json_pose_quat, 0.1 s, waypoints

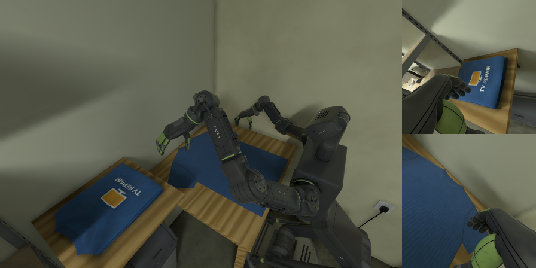R 485 -249 990, 0 0 -100, 99 13 0, 77, tips 15 1 124, 21 92 126, 4 93 125, -12 94 122, -28 96 106. L 507 398 1264, 4 11 -99, -73 -67 -10, 77, tips 15 -1 124, 21 -92 126, 4 -93 125, -12 -94 122, -28 -96 106. Base. Camera 106 793 1745, 46 -65 -60, -83 -56 -2
{"right": {"position": [0.485, -0.249, 0.990], "rotation": [0.000, -0.661, -0.751, 0.002], "gripper": 0.077, "thumb": [0.015, 0.001, 0.124], "index": [0.021, 0.092, 0.126], "middle": [0.004, 0.093, 0.125], "ring": [-0.012, 0.094, 0.122], "little": [-0.028, 0.096, 0.106]}, "left": {"position": [0.507, 0.398, 1.264], "rotation": [0.058, -0.914, 0.402, 0.002], "gripper": 0.077, "thumb": [0.015, -0.001, 0.124], "index": [0.021, -0.092, 0.126], "middle": [0.004, -0.093, 0.125], "ring": [-0.012, -0.094, 0.122], "little": [-0.028, -0.096, 0.106]}, "base": [0.000, 0.000, 0.000]}

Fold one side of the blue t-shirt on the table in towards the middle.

{"right": {"position": [0.473, -0.184, 1.004], "rotation": [-0.001, -0.582, -0.813, -0.002], "gripper": 0.044, "thumb": [0.015, 0.016, 0.125], "index": [0.021, 0.076, 0.126], "middle": [0.004, 0.076, 0.125], "ring": [-0.012, 0.076, 0.122], "little": [-0.027, 0.077, 0.109]}, "left": {"position": [0.525, 0.342, 1.229], "rotation": [0.072, -0.868, 0.491, 0.029], "gripper": 0.044, "thumb": [0.015, -0.016, 0.125], "index": [0.021, -0.076, 0.126], "middle": [0.004, -0.075, 0.125], "ring": [-0.012, -0.076, 0.122], "little": [-0.028, -0.077, 0.109]}}
